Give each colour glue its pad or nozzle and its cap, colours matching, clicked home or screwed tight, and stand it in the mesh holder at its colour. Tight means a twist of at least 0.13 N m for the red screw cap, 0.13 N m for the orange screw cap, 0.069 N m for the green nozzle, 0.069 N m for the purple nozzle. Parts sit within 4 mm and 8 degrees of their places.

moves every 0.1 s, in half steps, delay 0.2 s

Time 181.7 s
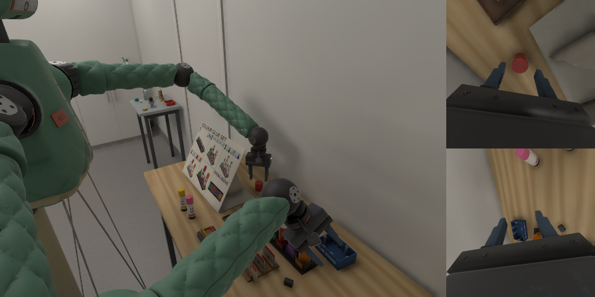C526 R559637380559581497425553460059e439590290 L530675525500600500405500531060e442560595

L499528502
L498520501
hold
hold
L498496501
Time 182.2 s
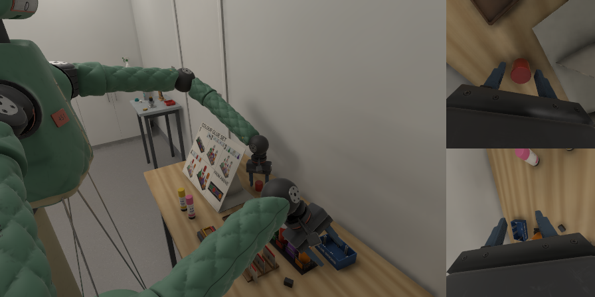C526 R559637380559581497425553460059e439590290 L530683525500600500405500531060e442564593

L498498501500500500474
hold
L498496501
hold
hold
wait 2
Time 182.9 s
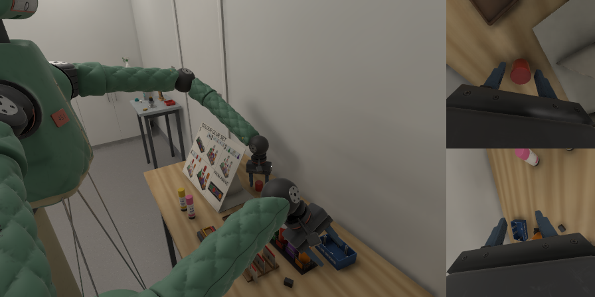C526 R559637380559581497425553460059e439590290 L530683525500600500405500531057e442564593

hold
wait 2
L498486501
L498472501e506492493
L498446501e504478499
L499430498499498498500e503468503
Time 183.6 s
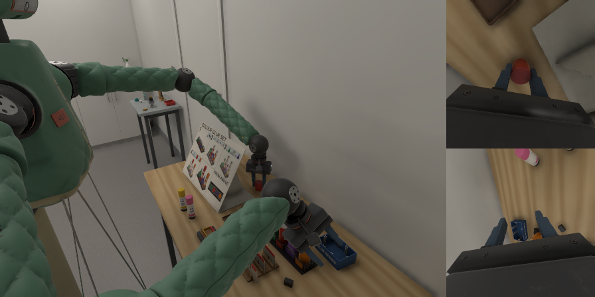C526 R559637380559581497425553460059e439590290 L530681525500600500405500531036e442564593

L514418487498486491500
L531418475498470483500
L550426459495454474500
L561434448490442466500
L567440441485434463500
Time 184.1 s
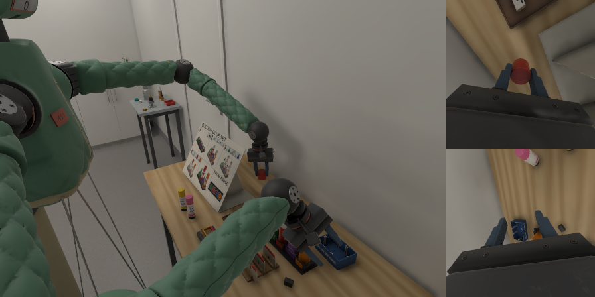C526 R559637380559581497425553460059e439589290 L536662520511599499401511512036e442553596

L564446438481432464500
L555450432473426468500
L544456427467422475500
L531462421460416481500e526544457
L519470420456418486500e524548457
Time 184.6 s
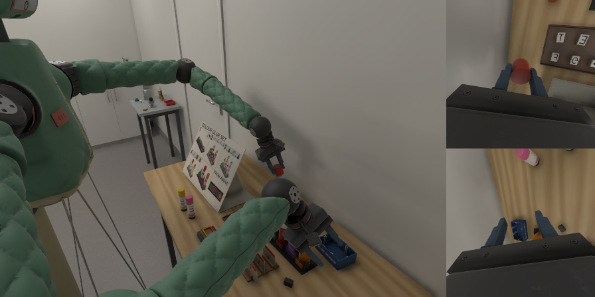C526 R559637380559581497425553460059e439589290 L551650505538593498417533456036e445553592

L511474420453416492500e519558458
L502480416452416495500e518562455
L495484418450418501500e517566453
L490486419449418505500e516568448
L487488418448416509500e515570444
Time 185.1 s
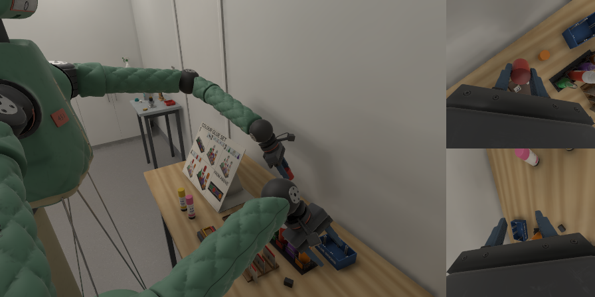C526 R559637380559581497425553460059e439590290 L555643482548587494480504402036e450567582

L485488417451416512500e517568436
L483488423455418515500e518562432
L482488421458416520500e520558425
L481486425463414523500e522552417
L478484426466414528500e526544410
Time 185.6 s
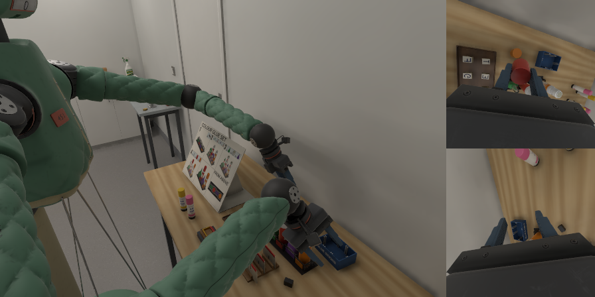C526 R559637380559581497425553460059e439589290 L551641461543590491552467421036e453582569

L475482431474416535500
L475482440482420537500
L472482441490422539500
L473482447496428538500
L476484458500440533500
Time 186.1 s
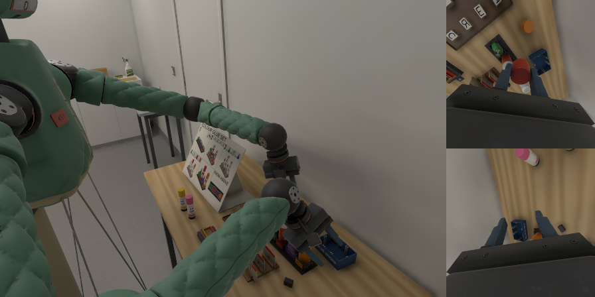C526 R559637380559581497425553460059e439590290 L546638445522597495595477480036e458589552

L480490468502452525500
L488500484502472515500
L493508494
L496508501500498500500
L498502501
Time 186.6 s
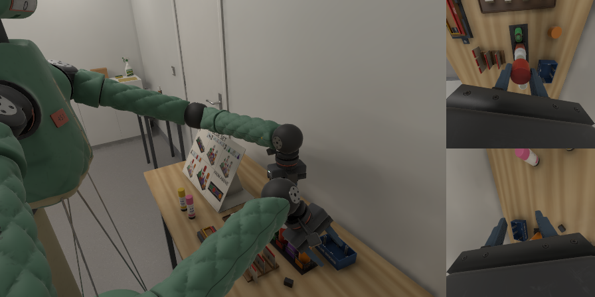C526 R559637380559581497425553460059e440590290 L542637436501600500598499521036e461592534

L498498501500500500500
hold
L498498501500500500490
L499498504496500499490
L499500504492500498490
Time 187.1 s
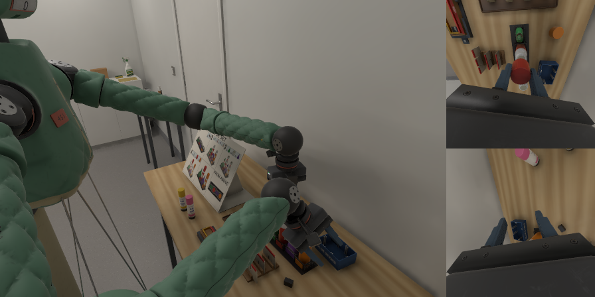C526 R559637380559581497425553460059e439590290 L542638436501600500598499521036e461592534

L497504505486500496500
L495508505480500497500
L496516507474500495500
L498522508472500495500
L497528505477500494500
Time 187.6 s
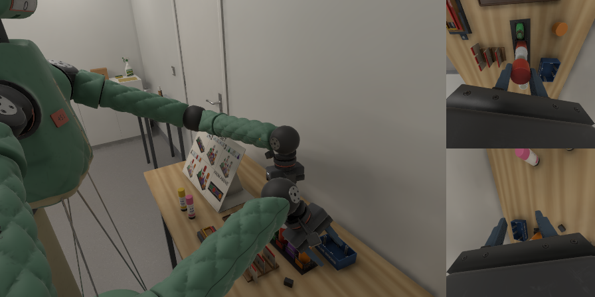C526 R559637380559581497425553460059e440590290 L542640437503599489598500521036e459596538

L497530505485500496500
L498524501
L498514501
L498506501
L498502501
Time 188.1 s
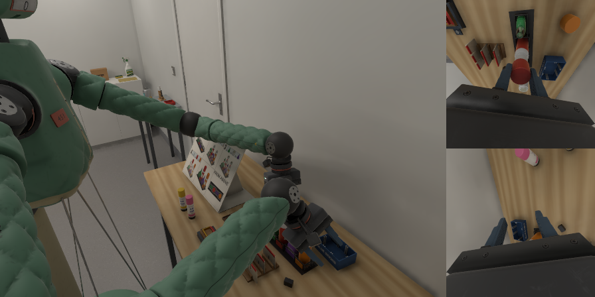C526 R559637380559581497425553460059e439590290 L542647437506597475598500521036e453605544

hold
L499498498
L499498496
L499498496502500501500
L499498496514500504500
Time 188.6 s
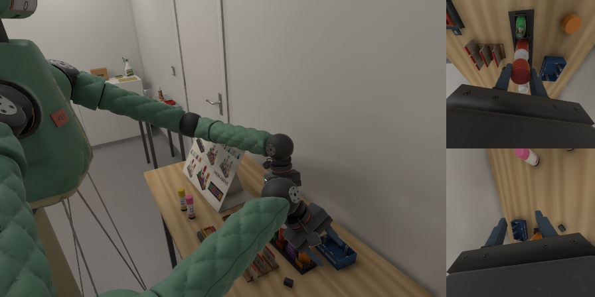C526 R559637380559581497425553460059e439590290 L542648437506597475598500521036e453605543

L497500495528500505500
L498498493535500507500
L498500499533500507500
L497498503522500504500
hold
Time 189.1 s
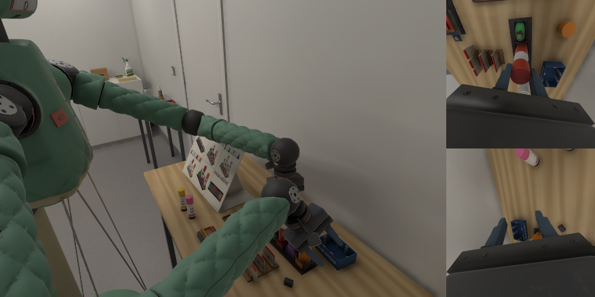C526 R559637380559581497425553460059e439590290 L543649436501600496598500521036e459598534

L496498507
hold
hold
hold
hold
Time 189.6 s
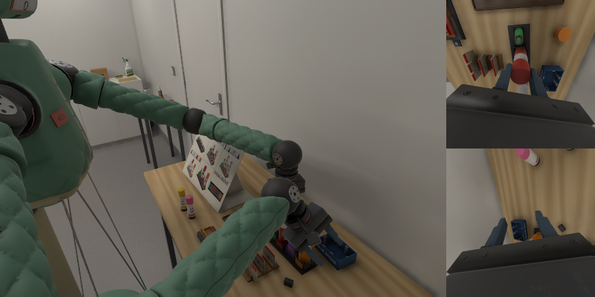C526 R559637380559581497425553460059e440590290 L542649436500600500598500521036e459597533

hold
hold
L497502503
L497510503
L498518501
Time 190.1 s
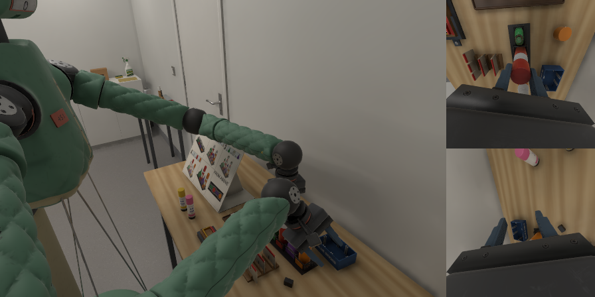C526 R559637380559581497425553460059e439590290 L542649436500600500598500521036e459597533

L498520499
L498516499
L498510501500504500500
L497504503500526500500
L497504503500552500500
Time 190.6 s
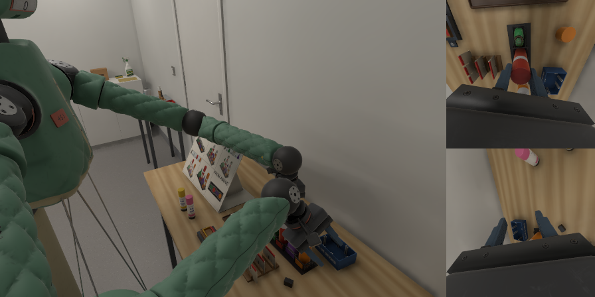C526 R559637380559581497425553460059e439590290 L542654436500600500598500520036e459599532

L497504503500582500500
L498504501502606501500
L498504501502616501500
L497504503500618500500
L497504503500618500500
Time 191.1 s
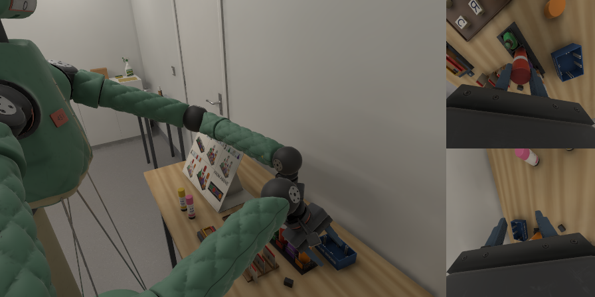C526 R559637380559581497425553460059e440590290 L542654436500600500586500450036e461592534

L497504503500620500500
L497504503502618501500
L497504503500618500500
L497504503500618500500
L497504503500616500500
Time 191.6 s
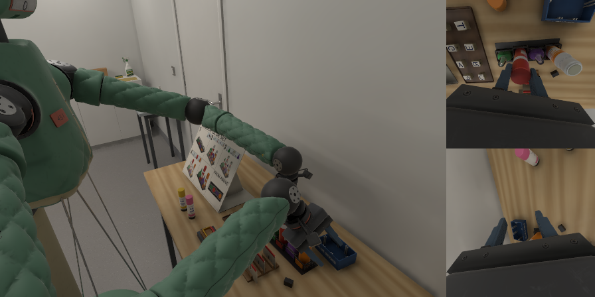C526 R559637380559581497425553460059e440590290 L542655436500600500511500401036e463586535

L498504501502618501500
L498504501502620501500
L497504503501616498500
L497504503500618500500
L497504503500618500500
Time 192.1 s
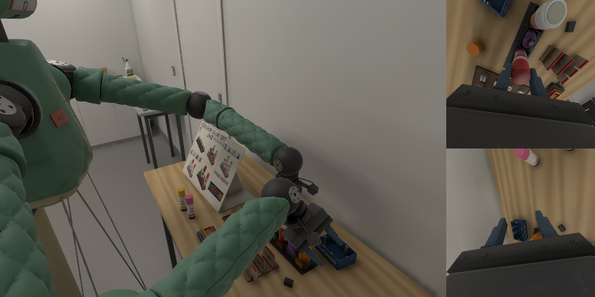C526 R559637380559581497425553460059e440590290 L542655436500600500415500448036e466579536

L496504501502618499500
L497504503501618498500
L498504501500618500500
L497504503500618500500
L496504501502616499500
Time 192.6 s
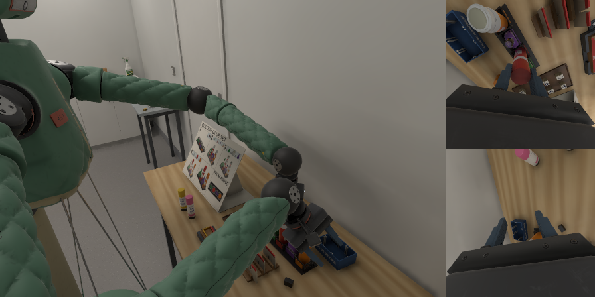C526 R559637380559581497425553460059e440590290 L543655436500600500412500548036e467574536

L498504501500620500500e504504478
L498504501500618500500
L497504503500618500500
L497504503500612500500
L496504501500572500500
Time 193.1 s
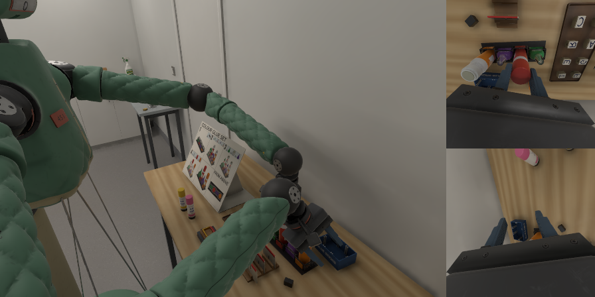C526 R559637380559581497425553460059e440590290 L543655436500600500485500599036e468572536

L496504501501530498500
hold
hold
L497502503500500500500
L497498503500500500512
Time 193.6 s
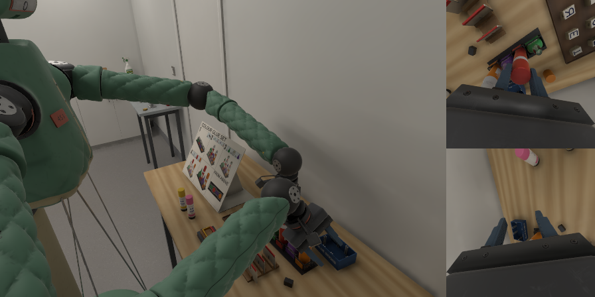C526 R559637380559581497425553460059e440590290 L542655436500600500528500596036e468570535

hold
hold
hold
L496494501500494500500
L496496501500466500500
L498496501500434500500
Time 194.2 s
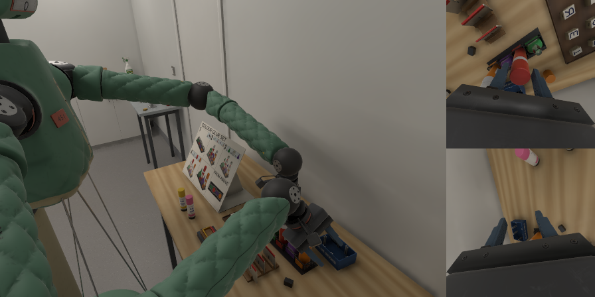C526 R559637380559581497425553460059e439590290 L543655436500600500528500596048e468570536

L498498501500408500500
L498496499500394500500
L498498501501388498500
L498496501501386498500
L498496501500384500500
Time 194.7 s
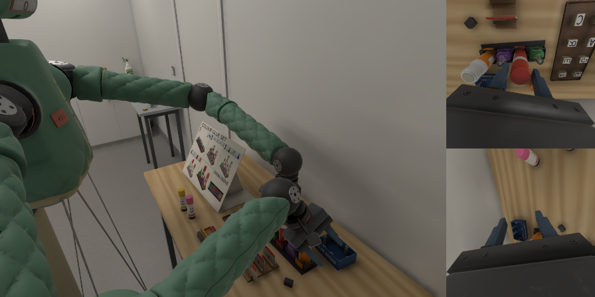C526 R559637380559581497425553460059e439590290 L542655436500600500468500595048e468572536

L498496501498388499500
L498498501501388498500
L497498503501388498500
L496496499500386500500e495530478
L498496501498384499500
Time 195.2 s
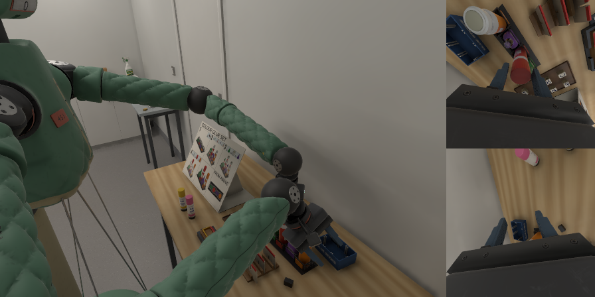C526 R559637380559581497425553460059e439590290 L543655436500600501401500515048e467576536

L496498501500386500500
L497498503500386500500
L498498501501386498500
L498496501501386498500
L496496501500384500500
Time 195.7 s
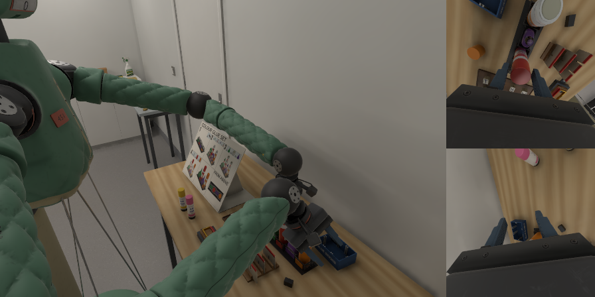C526 R559637380559581497425553460059e439590290 L542655436500600500435500424048e465581536

L498496501500386500500
L498496501500386500500
L498498499501386498500e492534475
L498498501501388498500
L498498501500388500500
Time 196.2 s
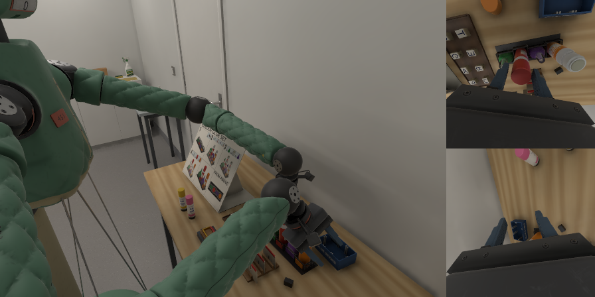C526 R559637380559581497425553460059e439590290 L543655436500600500530500405048e463587535

L498496501500396500500
L496498501500412500460
L498496501501448498460
L498498501500478500460
L498496501500496500464
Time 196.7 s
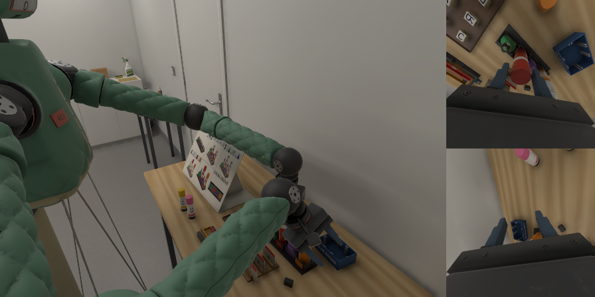C526 R559637380559581497425553460059e439590290 L542655436500600500592500462046e461593534

L498496501500504500500
L497500503500526500500
L498502501500552500500
L497502503500582500500
L498502501500604500500
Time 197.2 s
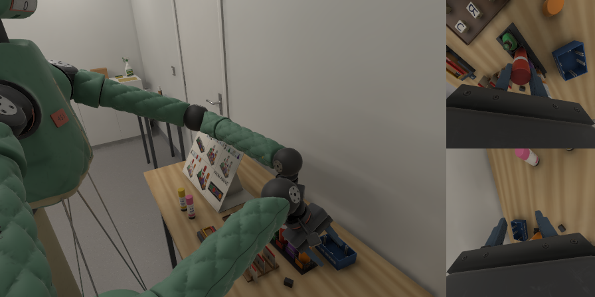C526 R559637380559581497425553460059e439590290 L542655436500600500592500460035e461593534

L498504501498614499500
L498504501500618500500
L497504503500618500500
L498504501500618500500
L497504503500618500500
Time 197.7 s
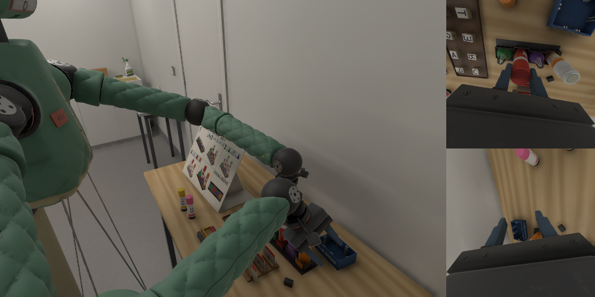C526 R559637380559581497425553460059e440590290 L542656436500600500528500404035e463587535

L497504503500618500500
L497506503499618502500
L497508503502616501500
L497512503500618500500
L497516503502618501500
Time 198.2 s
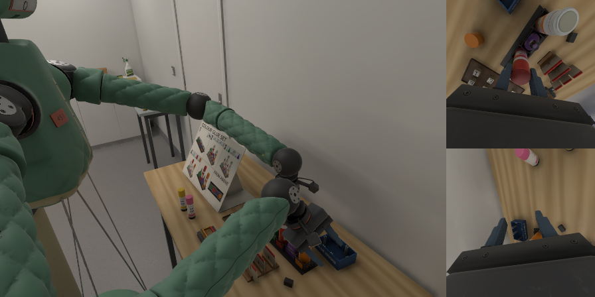C526 R559637380559581497425553460059e440590290 L543656436500600500433500426035e465580536

L497520503502616501500
L497526503502616501500
L497528503502616501500
L497532503502620501500
L497532505502616501500e499514481
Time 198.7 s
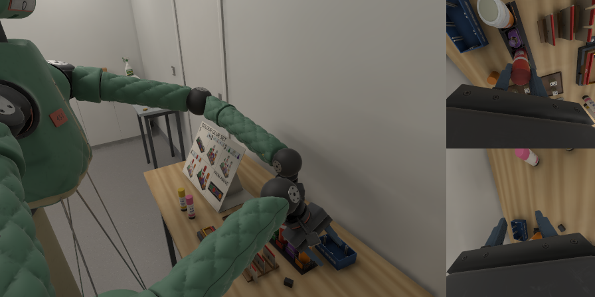C526 R559637380559581497425553460059e440590290 L543656436500600500402500519035e467576535

L497532505500616500500
L497532505501604498500
L497532505501590498500
L497532503501580498500
L497532503501574498500
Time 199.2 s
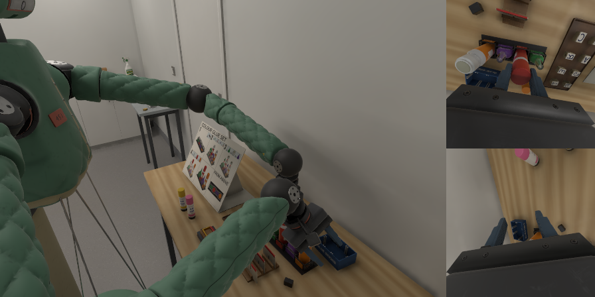C526 R559637380559581497425553460059e440590290 L542656436500600500462500593035e467573534

L497532503501566498500
L495532505501558498500
L495532505500536500500
hold
L493532504502504501500
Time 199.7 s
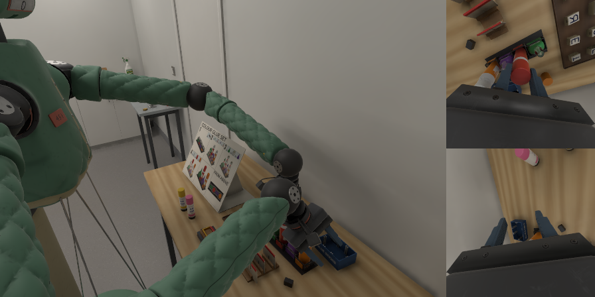C526 R559637380559581497425553460059e440590290 L543656436500600500521500598035e468571534

hold
hold
L493516504500500500500
L493502504500500500513
L495500505
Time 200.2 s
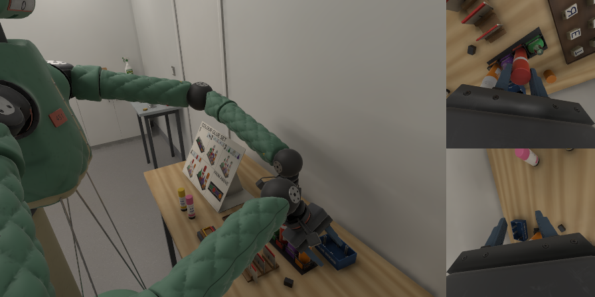C526 R559637380559581497425553460059e440590290 L543656436500600500527500596035e468570534

hold
L494492500
L494490500
R495496505498498499500 L496482501
R498500514494492500500 L498472501
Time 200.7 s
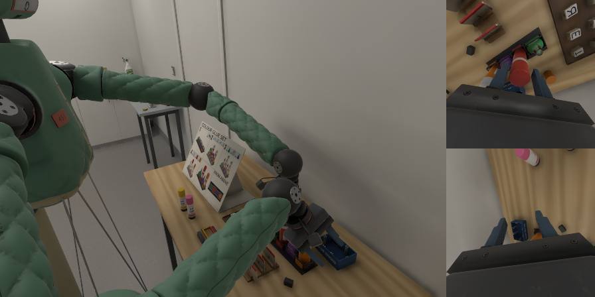C526 R560637380559581497425553460059e439590290 L543657436500600500527500596048e468570535

R501508533484474504500 L499460502
R504512555473456507500 L498452506499498498500
R507514574463440509500 L497454518496494491500
R507516591456426509500 L497462534494488482500
R505512597454420509500e567496561 L498468555493482471500
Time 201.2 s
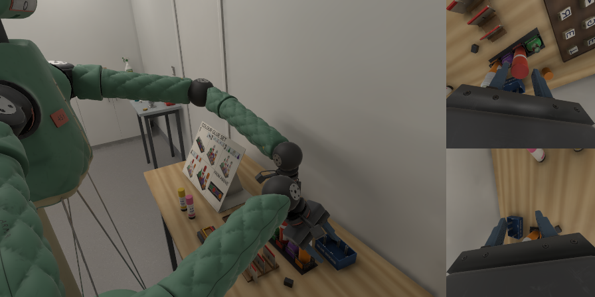C526 R560638386557582498432546442059e443590293 L543649436501600500526500596048e468566537

R505510597455418507500 L499468568489476464500
R506506595457418507500 L496466579485472461500
R506506595459416508500 L494462592483466462512
R508502595459414506500 L493456604482460466500
R508504595461414506500 L491452613480456472500
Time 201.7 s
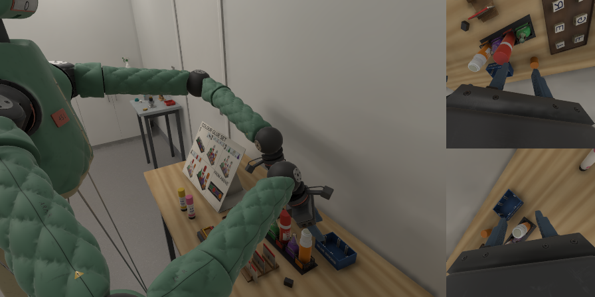C526 R562643409550586502487510401059e458589307 L543641450526596494510503599048e463561559

R506506595463414509500e565480581 L488450617480454480500
R506510595464416511500e565480590 L486448616479454484500
R504516594465416514500e563482597 L484446616479454486500
R502526596468416520500 L482442615480456489500e433514582
R501534589472420528500 L481446605482464489500e438510569
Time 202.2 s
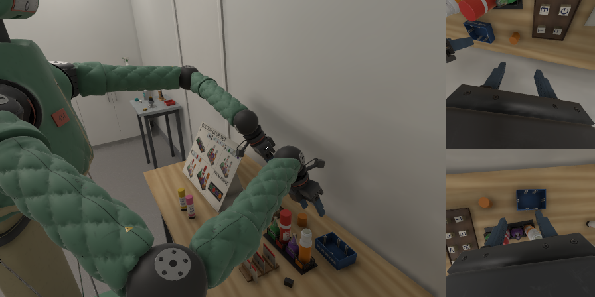C526 R565645433540591506559479422059e473583324 L541629478550586494474521594060e447560588

R500542585475428533500 L482454584486472490500
R499546576481434534500 L486468554491482494500
R497552567487444532500 L491486525496492499500
R496556547491458525500 L496492507
R497558528496474515500
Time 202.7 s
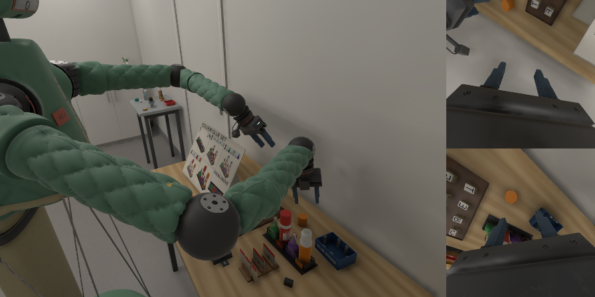C526 R566655456513599502598488482059e486581351 L537618502559581498451537579060e432560606

R498546508498488506500
R498530499
R497514497
hold
hold
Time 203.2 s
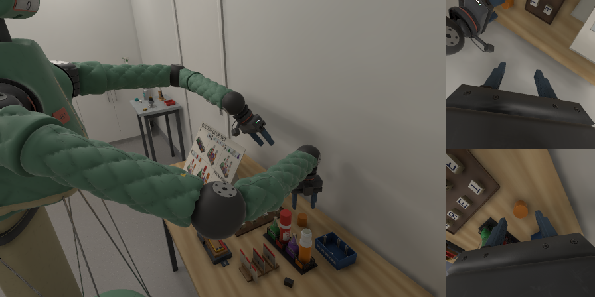C526 R566668463500600500600500504059e488586365 L536617503558581498450537578060e431560607

hold
hold
hold
L499498496
hold
hold
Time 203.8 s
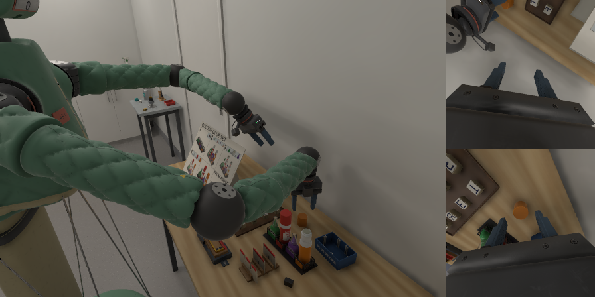C526 R565669463500600500600500504059e488586365 L536617503558581498450537578060e431560606

hold
R499506498
R499518496
R497536495
R497546497500502500500
R497548497
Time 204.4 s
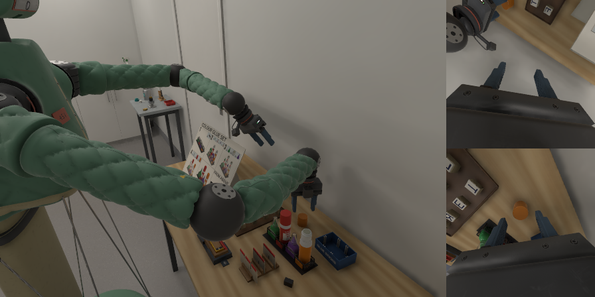C526 R566671463500600500600500503059e488587365 L537617503558581498450537578060e431560606

R498538499
R498526499
R498516499
hold
hold
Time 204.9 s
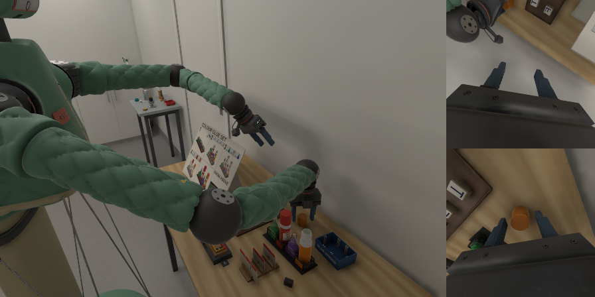C526 R565682462500600500600500503059e487591368 L537617503558581498450537578060e431560606

R498496499500500500475
hold
hold
hold
hold
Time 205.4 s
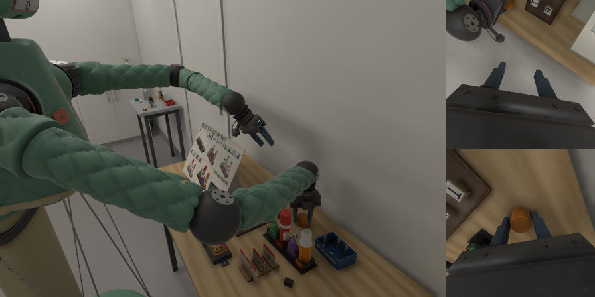C526 R565683462500600500600500503036e487592368 L537617503558581498450537578060e431560606

hold
R499484498
R499468498500498500500
R499446496501494498500
R496432493501484496500
R494432476503456490500
R492444459502428486500
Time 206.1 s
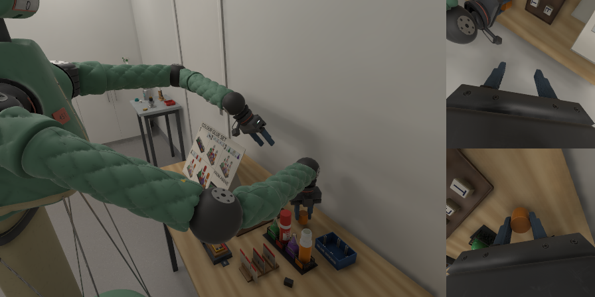C526 R566676462501600500600499506036e488588364 L537617503558581498450537578060e431560606

R491448442500412485500
R489444433495408488500
R486438426492408492500
R485434424491408494500
R484430419489408495500
